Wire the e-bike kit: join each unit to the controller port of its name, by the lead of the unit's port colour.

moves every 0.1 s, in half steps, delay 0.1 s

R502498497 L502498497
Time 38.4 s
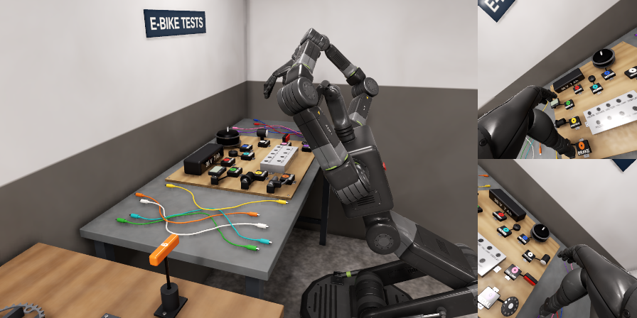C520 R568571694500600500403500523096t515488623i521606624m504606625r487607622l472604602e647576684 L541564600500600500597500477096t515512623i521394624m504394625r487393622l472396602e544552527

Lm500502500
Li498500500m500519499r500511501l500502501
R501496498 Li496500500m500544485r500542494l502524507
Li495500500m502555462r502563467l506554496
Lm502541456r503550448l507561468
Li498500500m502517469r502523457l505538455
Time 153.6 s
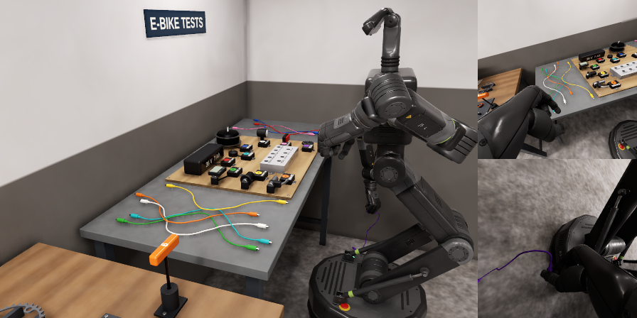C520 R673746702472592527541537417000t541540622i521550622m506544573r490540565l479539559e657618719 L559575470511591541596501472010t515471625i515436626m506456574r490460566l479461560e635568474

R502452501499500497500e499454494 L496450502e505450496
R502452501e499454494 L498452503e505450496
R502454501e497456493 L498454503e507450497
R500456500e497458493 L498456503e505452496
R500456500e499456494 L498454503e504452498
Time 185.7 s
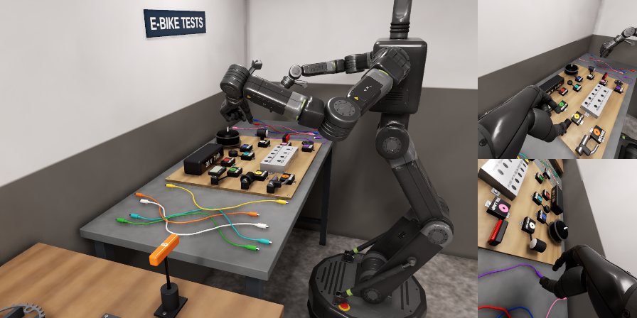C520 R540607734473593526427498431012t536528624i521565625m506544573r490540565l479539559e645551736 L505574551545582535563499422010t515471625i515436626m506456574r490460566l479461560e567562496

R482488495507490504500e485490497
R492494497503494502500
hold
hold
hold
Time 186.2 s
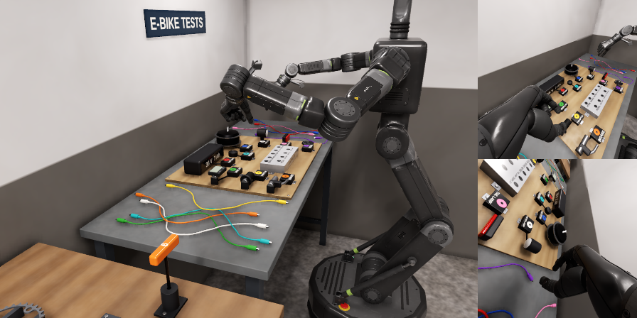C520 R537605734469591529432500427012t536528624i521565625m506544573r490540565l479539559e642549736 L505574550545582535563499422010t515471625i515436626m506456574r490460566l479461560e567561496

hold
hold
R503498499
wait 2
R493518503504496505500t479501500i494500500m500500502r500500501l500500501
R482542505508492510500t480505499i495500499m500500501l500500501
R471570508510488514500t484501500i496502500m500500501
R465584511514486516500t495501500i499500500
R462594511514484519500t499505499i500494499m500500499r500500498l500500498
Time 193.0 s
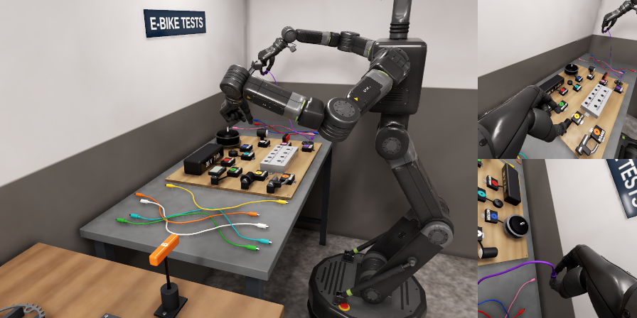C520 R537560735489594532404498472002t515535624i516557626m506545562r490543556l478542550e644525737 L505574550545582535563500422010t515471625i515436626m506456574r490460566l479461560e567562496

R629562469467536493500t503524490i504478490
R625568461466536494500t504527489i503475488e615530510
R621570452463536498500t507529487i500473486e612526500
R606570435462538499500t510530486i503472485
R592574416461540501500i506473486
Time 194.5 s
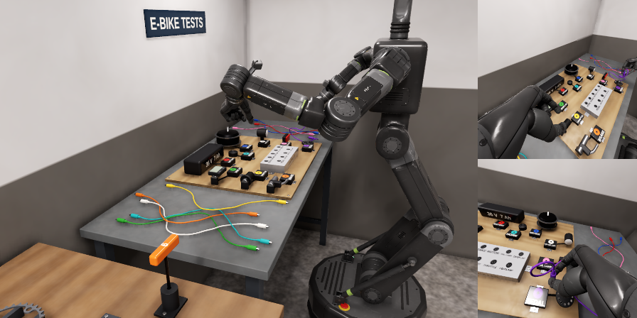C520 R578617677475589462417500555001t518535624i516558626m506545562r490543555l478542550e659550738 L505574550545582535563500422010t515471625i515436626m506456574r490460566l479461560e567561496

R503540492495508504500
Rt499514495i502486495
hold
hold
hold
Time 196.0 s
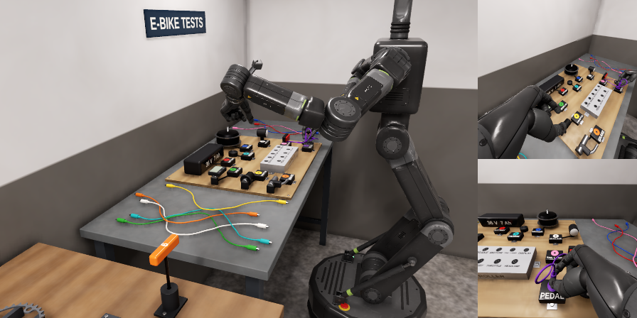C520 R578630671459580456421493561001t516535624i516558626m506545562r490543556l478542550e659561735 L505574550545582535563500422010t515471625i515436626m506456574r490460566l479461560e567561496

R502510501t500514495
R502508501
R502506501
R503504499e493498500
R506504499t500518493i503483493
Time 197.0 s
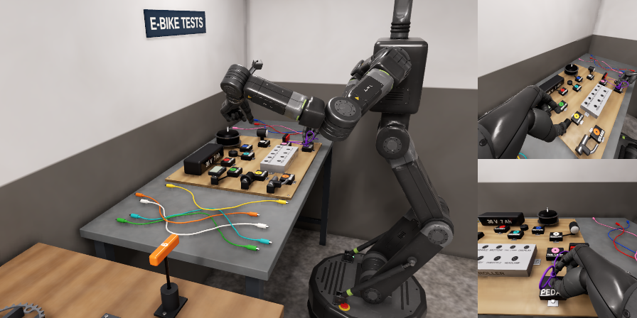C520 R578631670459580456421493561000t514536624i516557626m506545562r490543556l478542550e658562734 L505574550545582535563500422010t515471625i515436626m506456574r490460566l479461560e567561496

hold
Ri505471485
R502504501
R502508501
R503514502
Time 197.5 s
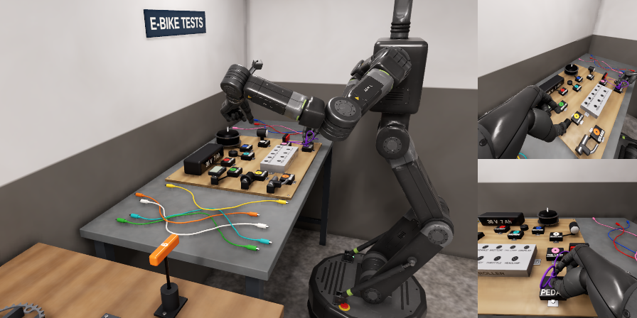C520 R578632670459580456421493561000t514537624i516557626m506545562r490543556l478542550e658562734 L505574550545582535563500422010t515471625i515436626m506456574r490460566l479461560e567561496

R503518502
R503516502
hold
hold
hold
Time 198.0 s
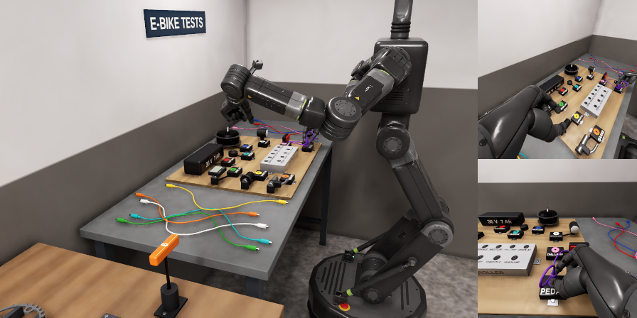C520 R578632670458579456421492561000t515537624i516557626m506545562r490543556l478542550e658563734 L505574550544582535563500422010t515471625i515436626m506456574r490460566l479461560e567561496

R502508501t502515494i502484494
R501504503t499500500i500499500
R499500502t500499500i500501500
R499496502t500499500i500501500
Rt500499500i500502500
R497492501502500497500t500498500i500502500
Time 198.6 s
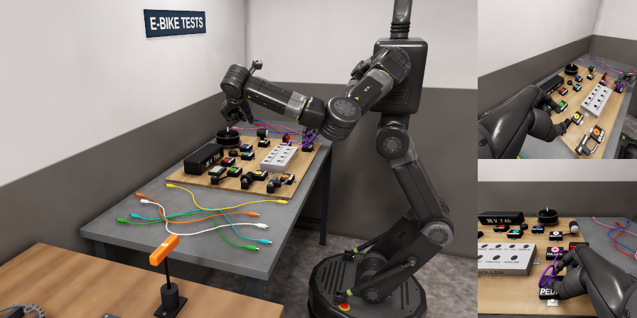C520 R578632670459580456421493561004t514534624i516560626m506545562r490543556l478542550e658562734 L505574550545582535563500422010t515471625i515436626m506456574r490460566l479461560e567561496

R497484498514502485500t500497499i500504499
R494476494527502470500t500497499i500503499
R493470488535502461500i500502500e409486494
R495472490534500458500t501499501m500499505r500498503l500498503
R497482493524500470500m500499504r500497504l501497504
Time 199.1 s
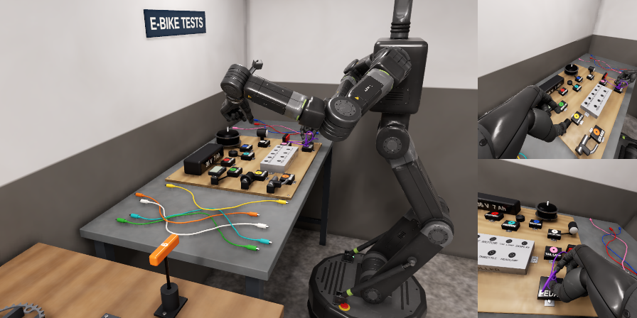C520 R578628669478594474421499561009t514530623i516564626m506545563r490542557l478542551e644560733 L505574550544582535563500422010t515471625i515436626m506456574r490460566l479461560e567561496

Ri499499500m500499508r500499505l500498504
Rm500500505r500499503
Rm500500503l501500505
R503498502m500500502r500500502
Rm500500502r500500502
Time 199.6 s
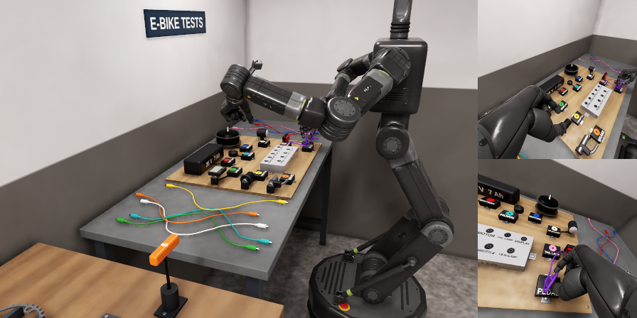C520 R578627669484596478421501561008t515530624i515563626m506544570r490540562l479539558e640559732 L505574550544582535563500422010t515471625i515436626m506456574r490460566l479461560e567561496

Rm500500502r500500502
Rt500505500i501494500m500500503r500500503l500500501
R502500501
R502500501t500505500i501494500
Ri500498500
Rt500504499i501494498m500500499
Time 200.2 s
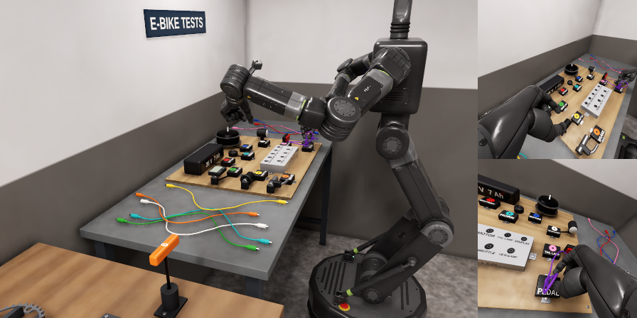C520 R578627669484596478421501561000t515535624i516557626m506543574r490540566l479539560e640559732 L505574550545582535563500422010t515471625i515436626m506456574r490460566l479461560e567561496

Rt500501500i500499500m499500500
Rt500503499i500496499
Rt500508497i501491497m500500498r500500498l500500498
Rt501513496i502486495m501500497r500500497
Rt501511497i502488496m501500497l501500497
Ri502489496m500500497r500500497
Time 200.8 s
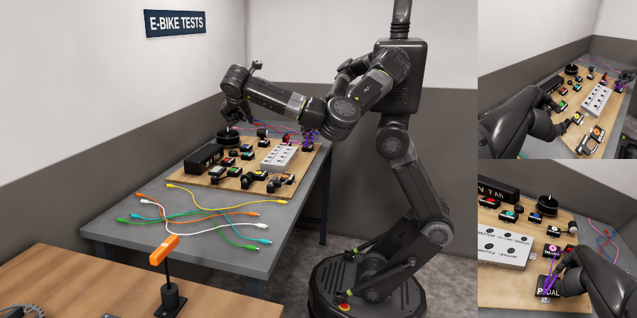C520 R578627669484596478421501561000t515538624i516554625m506543572r490540564l479540558e640559732 L505574550545582535563500422010t515471625i515436626m506456574r490460566l479461560e567561496

Rt501509497i502491496m500500497r500500497l501501498
Rt500507498i501493498m500500497l500500498
Rt500505498i501494498m500500497r500500497l500500498
R502500501t500504499i500495499r500501498l500500498
R502504501t500503499i500496499l500501499
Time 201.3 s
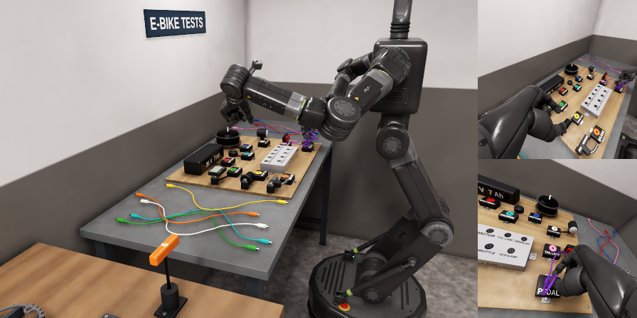C520 R578627669484596478421501561000t515537624i516554626m506544567r490540560l479540554e640559732 L505574550545582535563500422010t515471625i515436626m506456574r490460566l479461560e567561496

R502506501i500497499m500500501r500501501l500500501
R503510502t500503499m500500502r500500502
R503510502m500500503r500500503l500499502
Rt500502500i500498500m500500503l500500502
Rr499500502
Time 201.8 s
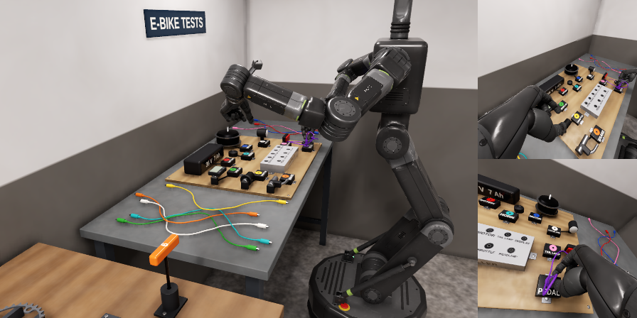C520 R578628669484596478421501561000t515536624i516554626m506543569r491541561l479540556e640560732 L505574550545582535563500422010t515471625i515436626m506456574r490460566l479461560e567561496

Rm500500502
Rr500499501l501500501
hold
Rm500500501r500500501
R502504501
R503508502
R504512500
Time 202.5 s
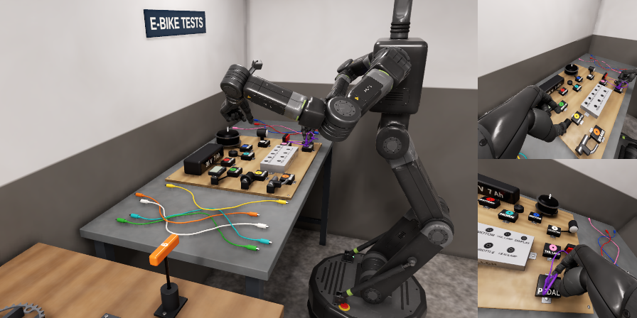C520 R577628669484596478421501561000t515536625i516554626m506543572r490541564l479540557e640560732 L505574550545582535563500422010t515471625i515436626m506456574r490460566l479461560e567561496

R506516502l500499501
R506518502
R508522503
R508526503
R508528503
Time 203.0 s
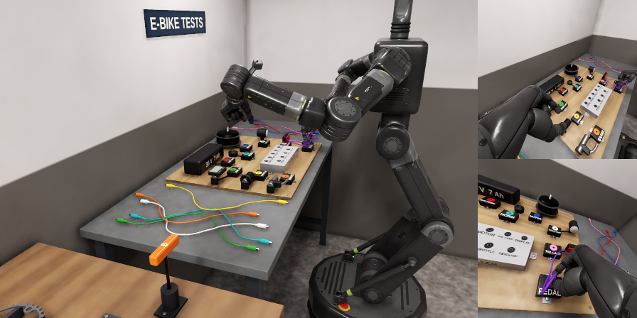C520 R578630669483596478421500561000t515536625i516554626m506543572r490541564l479539558e641561732 L505574550544582535563500422010t515471625i515436626m506456574r490460566l479461560e567561496

R506526502
R509528501
R509532501
hold
hold
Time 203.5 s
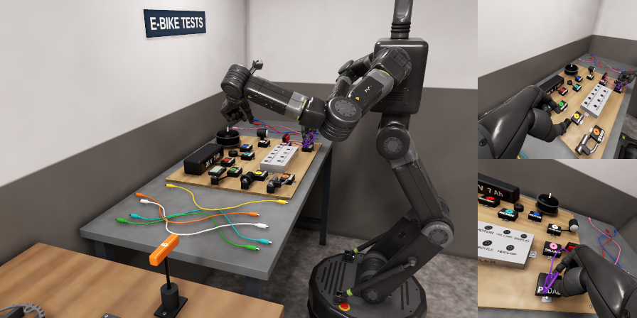C520 R578633670484596479421500562000t515535625i515558627m506543572r490541564l479539558e641563732 L505574550545582535563500422010t515471625i515436626m506456574r490460566l479461560e567562496

hold
R504502498i501494498
hold
Rt501503499
hold
R504498498
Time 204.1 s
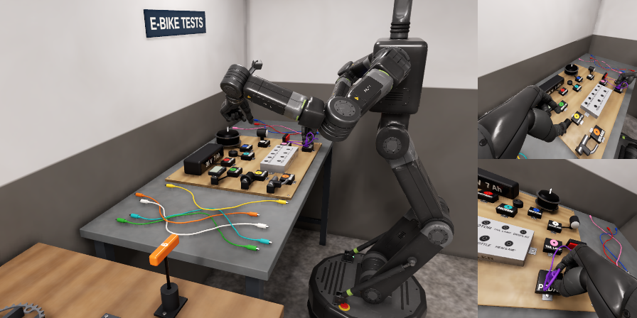C520 R578634670484596479421501562000t515535625i516558627m506543572r490541564l479539558e641563732 L505574550545582535563500422010t515471625i515436626m506456574r490460566l479461560e567561496

R504496498
R502494497
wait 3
Rt500501500i500497499
Rt499500500i500499500
Rt500499500i500501500
R503496499t501498500i500501500
Rt501497500i500501499
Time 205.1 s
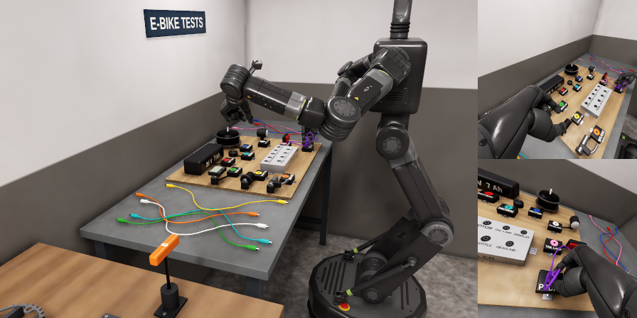C520 R579633670484596478421501561003t515535625i515561627m506543572r490541564l479539558e641563731 L505574550545582535563500422010t515471625i515436626m506456574r490460566l479461560e567561496

Rt500496500i500502499
Rt500493500i499507499m500500501r500500501
Rt500496500i499506499l500500501
Ri500503499m500500501r500500502
Ri500499500m500500501
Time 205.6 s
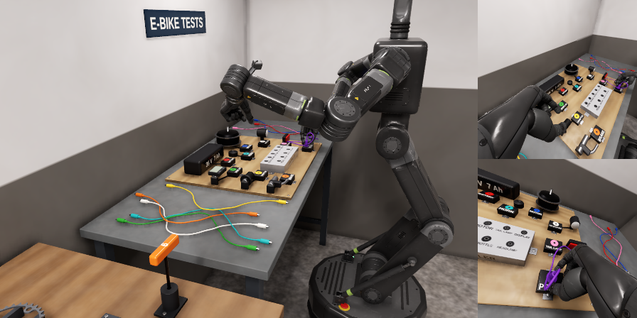C520 R579633669484596478421501561012t515528625i515567625m507544573r490541565l478539559e641563732 L505574550545582535563500422010t515471625i515436626m506456574r490460566l479461560e567561496

Ri500498500
hold
R502486504
R505462508e503474509
R508436522504494498500
R509416541508486495500
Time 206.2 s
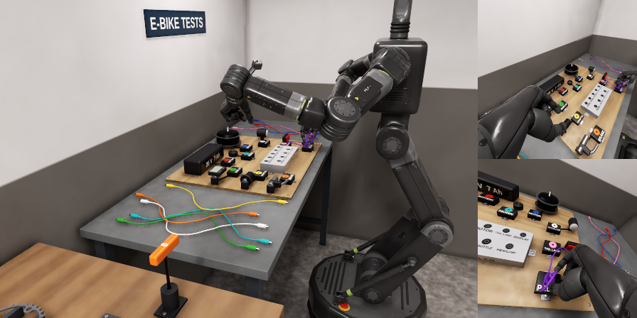C520 R579627671485596479421501561011t515528625i515565626m507543574r490541566l478539559e642558733 L505574550545582535563500422010t515471625i515436626m506456574r490460566l479461560e567561496

R509418563514478493500
R505432577518472490500
R502450585522470488500
R499454590522468488500
R499456590523466491500
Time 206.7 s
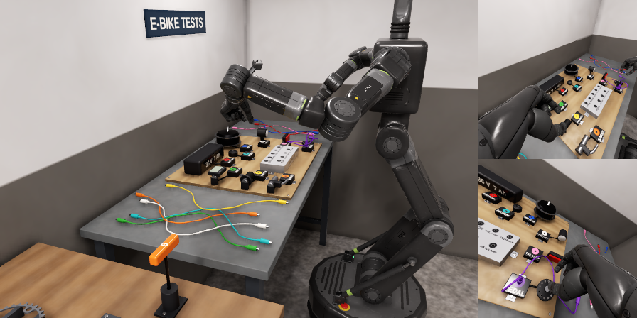C520 R580612689496600491409500542011t515528625i515565626m507543574r490541566l478539559e658543739 L505574550545582535563500422010t515471625i515436626m506456574r490460566l479461560e567561496

R501456591524466492500
R503460580523470494500
R503468566518476495500
R501480543511482498500
R500490522
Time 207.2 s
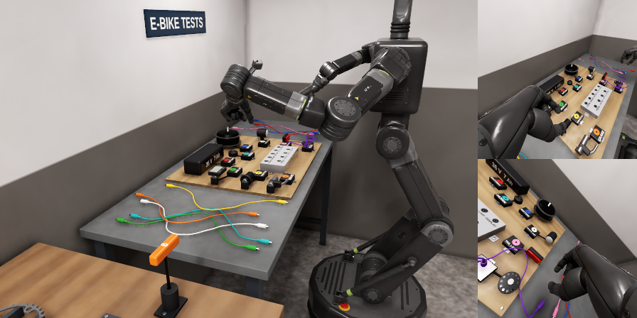C520 R581603707501600507402500520011t515528625i515565626m507543574r490541566l478539559e671537738 L505574550545582535563500422010t515471625i515436626m506456574r490460566l479461560e567561496

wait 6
R500500500
hold
hold
hold
R505508503508492498500
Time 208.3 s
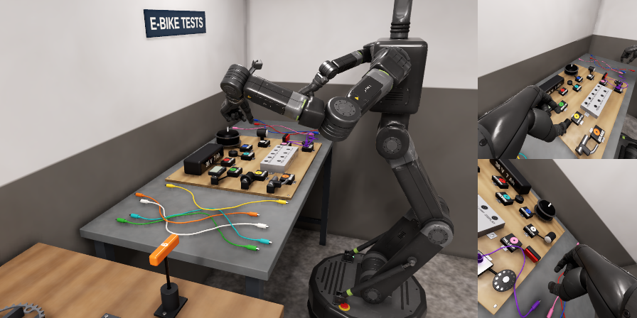C520 R581603708501600508402500519011t515528625i515565626m507543574r490541566l478539559e671537738 L505574550545582535563500422010t515471625i515436626m506456574r490460566l479461560e567561496

R512520508516482498500
R517534511523470498500
R523542512527464498500
R526548515531458501500
R530554517534456503500
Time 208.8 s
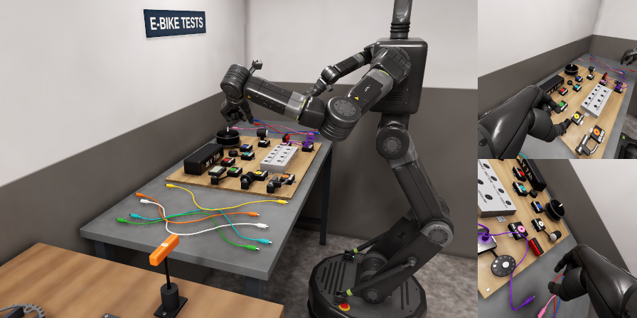C520 R584611711499597526400500495011t515528625i515565626m507543574r490541566l478539559e674539738 L505574550545582535563500422010t515471625i515436626m506456574r490460566l479461560e567561496

R530558519536454507500
R530558519537452509500
R531558518535452513500
R532556521534452514500
R531552518531456515500
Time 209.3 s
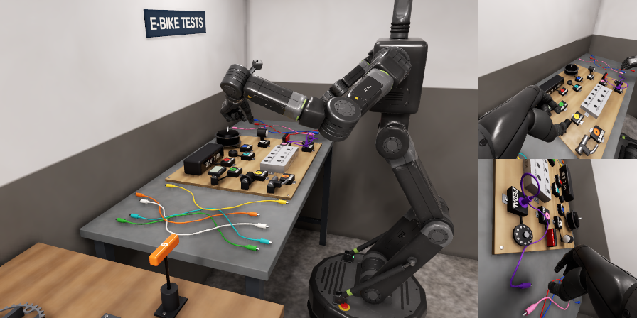C520 R591625716476584549410499457011t515528625i515565626m507543574r490541566l478539559e681541736 L505574550545582535563500422010t515471625i515436626m506456574r490460566l479461560e567561496

R527546517526462515500
R520536513518470512500
R513524509513478509500
R507510504
hold
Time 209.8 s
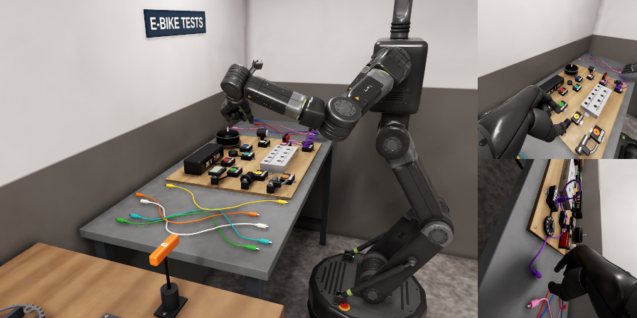C520 R595633719458573553422500437011t515528625i515565626m507543574r490541566l478539559e683542736 L505574550544582535563500422010t515471625i515436626m506456574r490460566l479461560e567561496

hold
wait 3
R497498501
hold
hold
hold
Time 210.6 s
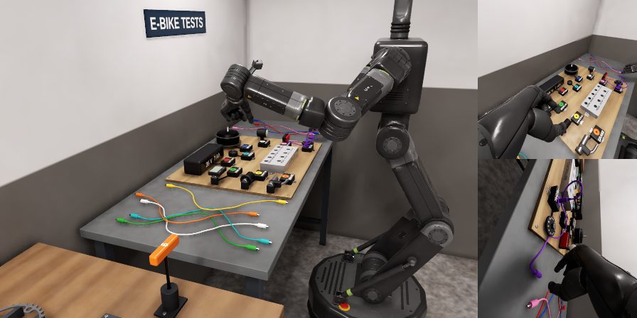C520 R594633719458573553422500437011t515528625i515565626m507543574r490541566l478539559e683542736 L505574550544582535563500422010t515471625i515436626m506456574r490460566l479461560e567561496

R503522502511500512500
R504544500524498522500e454532508
R507558497529498528500
R501550498527498529500
R504542498519500519500
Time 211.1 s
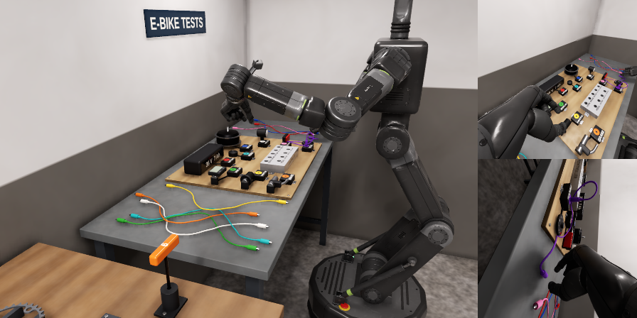C520 R595640720448558562423499437011t515528625i515565626m507543574r490541566l478539559e673550737 L505574550544582535563500422010t515471625i515436626m506456574r490460566l479461560e567561496

R501526498
R503512499
hold
R502500501t501501500
hold
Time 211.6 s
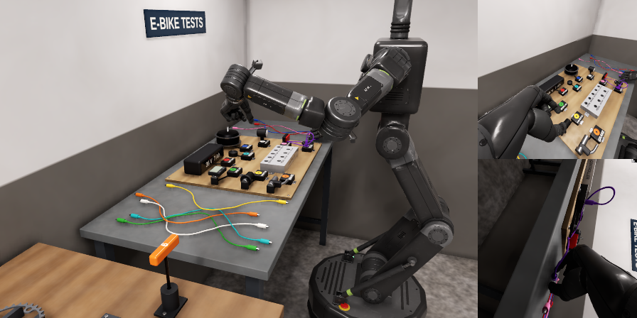C520 R595645719445551565423498436011t514529625i515565626m507543574r490541566l478539559e670554736 L505574550544582535563500422010t515471625i515436626m506456574r490460566l479461560e567561496

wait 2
Rt501504500i500496500
Rt501506500i501494500
Rt501506500i501494500
R500498500t501506500i501494500
Rt501506500i501493500
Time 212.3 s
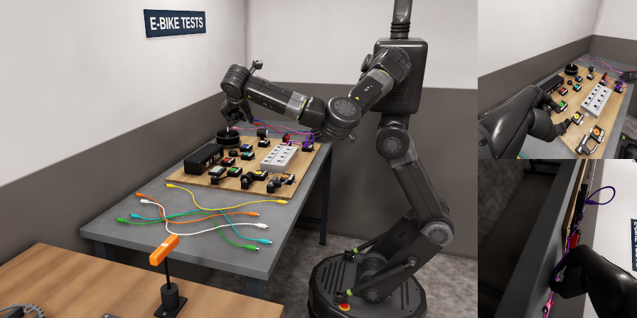C520 R595645720445551566423498437004t514534625i516560626m507543574r490541566l478539559e670554736 L505574550545582535563500422010t515471625i515436626m506456574r490460566l479461560e567561496

Rt501508498i501491498
Rt502519494i503481493m500500497r500500497l501501498
Ri503481493
Rt502519494m500500497r500500497l501500497
Rm500500497r500500497l500500498
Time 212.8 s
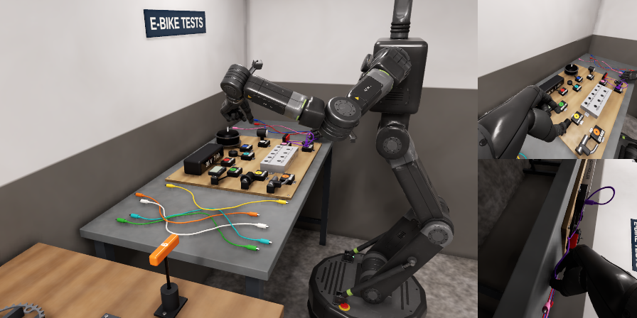C520 R595645719445551565423498436000t514535625i516558626m507544571r490541563l479540557e670554736 L505574550545582535563500422010t515471625i515436626m506456574r490460566l479461560e567561496

Rm500500497l500500498
Rm500500497r500500497l500500498
hold
Rm500500497r500501497l500501498
hold
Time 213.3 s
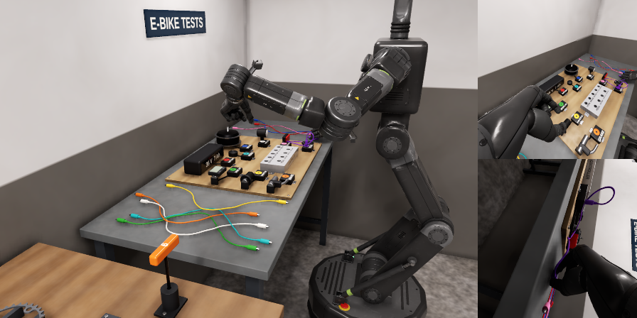C520 R595644719445551565423498436000t514536625i516558626m507544567r490540560l479540554e670554736 L505574550545582535563500422010t515471625i515436626m506456574r490460566l479461560e567561496

Rm500500497r500501497l500501498
hold
hold
R500476500m500501498r500501499l500501499
R498450499498500499500
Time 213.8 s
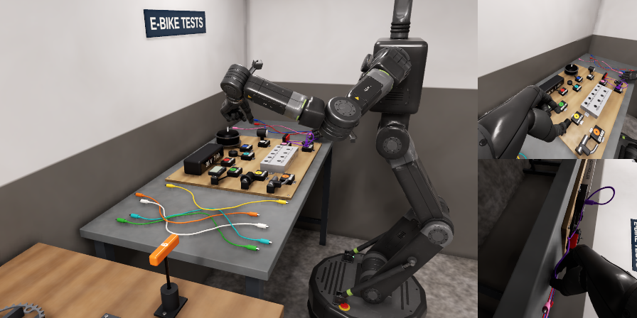C520 R595644719445552565423498436000t514536625i516558626m507544564r490542557l478541552e671553736 L505574550545582535563500422010t515471625i515436626m506456574r490460566l479461560e567561496

R494416494492500495500
R493396488486500489500
R492388483483500486500
R492390483483500486500
R490396482483502486500r499501500
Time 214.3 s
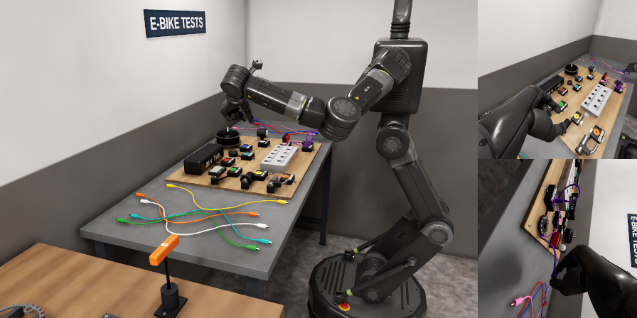C520 R594621716450562560422498437001t514536625i516558626m507545563r490542556l478542551e687539735 L505574550544582535563500422010t515471625i515436626m506456574r490460566l479461560e567561496

R490402482483502486500
R490406482483502486500
R491408485483500486500e526464488 Le500500500
R492410483483500486500e514460490
R492408483483500486500e505462492
